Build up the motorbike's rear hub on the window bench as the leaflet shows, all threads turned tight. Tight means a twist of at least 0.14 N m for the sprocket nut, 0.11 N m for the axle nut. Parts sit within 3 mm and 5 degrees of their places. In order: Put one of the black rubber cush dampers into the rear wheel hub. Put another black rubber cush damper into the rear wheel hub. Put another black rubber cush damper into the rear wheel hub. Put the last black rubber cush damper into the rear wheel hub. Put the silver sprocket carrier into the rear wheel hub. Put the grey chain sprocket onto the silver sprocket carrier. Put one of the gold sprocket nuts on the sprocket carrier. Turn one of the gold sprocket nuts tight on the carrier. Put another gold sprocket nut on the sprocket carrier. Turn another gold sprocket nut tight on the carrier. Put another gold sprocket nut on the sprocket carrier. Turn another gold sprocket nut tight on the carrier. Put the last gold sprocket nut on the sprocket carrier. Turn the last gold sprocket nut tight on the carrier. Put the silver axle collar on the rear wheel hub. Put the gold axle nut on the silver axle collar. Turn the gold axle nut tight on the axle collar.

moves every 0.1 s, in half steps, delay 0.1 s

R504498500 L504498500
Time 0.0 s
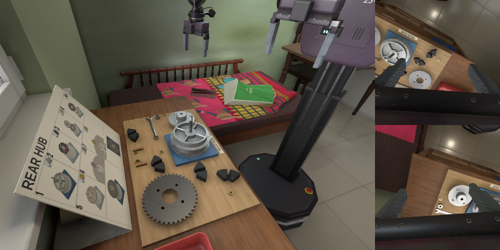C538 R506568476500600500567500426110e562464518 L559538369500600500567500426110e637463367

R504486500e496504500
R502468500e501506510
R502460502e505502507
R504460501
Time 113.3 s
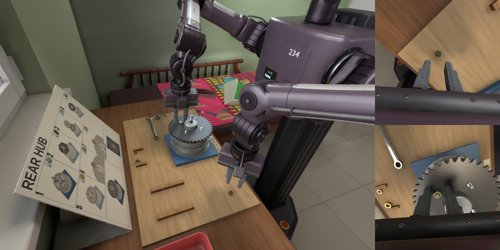C538 R491608396500600501598500519018e501515466 L533622339500600500411500545024e579522289

R500498500500462500500
R500500502500464500500
R500500502500460500500
R500500500500432500500e505486491
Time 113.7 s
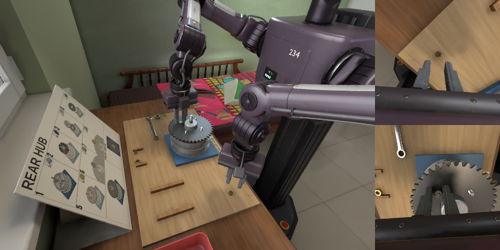C538 R491608396500600501588500547018e502514465 L533622338500600500410500545024e579522289

R500498500500406500500
R500498498500394500500e511478489
R500498498500396500500
R500498498500422500500
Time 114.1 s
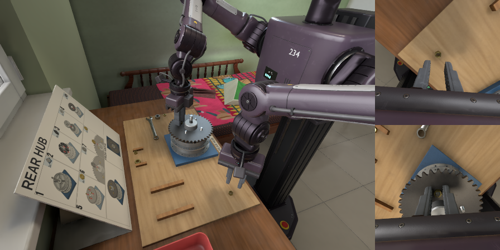C538 R491608395500600501531499595018e504509463 L533622338500600500410500545024e579522289

R500500500500450500500
R502498502500462500500
R502498500500464500500e505490493
R502500500500464500500
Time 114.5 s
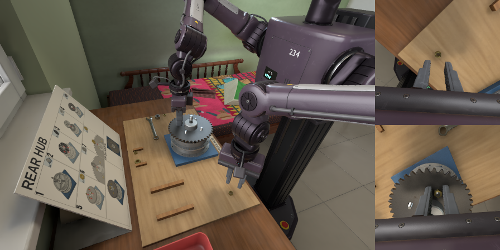C538 R491608395500600501497499600018e505507462 L533622339500600500410500545024e579522289

R502498500500460500488
R502498500500434500500
R502500500500416500500e512480486
R502500500500456500500
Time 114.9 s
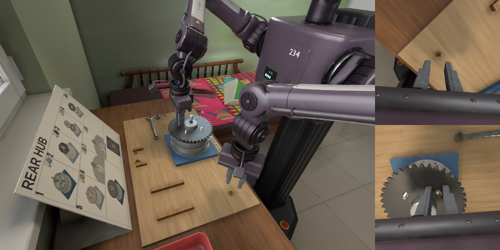C538 R491608395499600501452499587014e507504460 L533622339500600500410500545024e579522289

R502498500498508500500
R502498502498532500500
R502498502498538500500
R502498502500538500500
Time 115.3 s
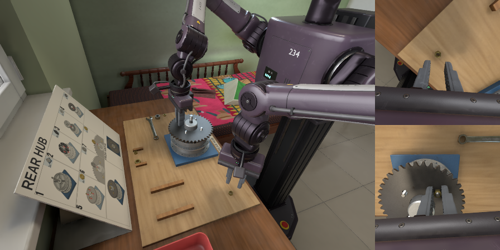C538 R491608395499600501466499594014e507505461 L533622339500600500410500545024e579522289

R502498502500542500500
R502498504498568500500
R502498504498590500500e489518509
R502498500500472500500
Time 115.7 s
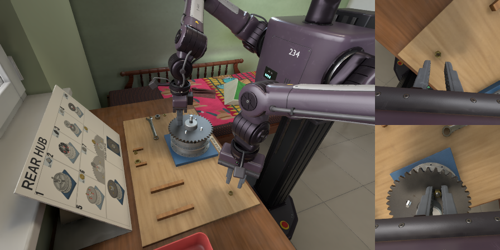C538 R491608395499600500515500599014e505508463 L533622339500600500410500545024e579522289

hold
hold
hold
hold
